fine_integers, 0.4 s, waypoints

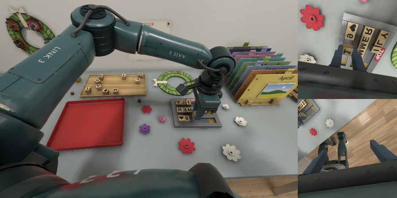R 318 -269 1135, 0 0 -100, 0 -100 0, 110. L 446 -26 856, 0 0 -100, 94 35 0, 23. Base. Head 21 46. Camera 104 29 1237, 65 25 -71, 36 -93 0
31809,-26863,113468,31415,1,5,11000,44623,-2568,85583,-17898,-25795,-60,2300,0,0,0,3675,7963

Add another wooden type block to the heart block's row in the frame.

31832,-26853,113476,31416,1,-1,11000,44307,-1763,83326,-17925,-25746,-81,1700,-11,10,1,3652,7953
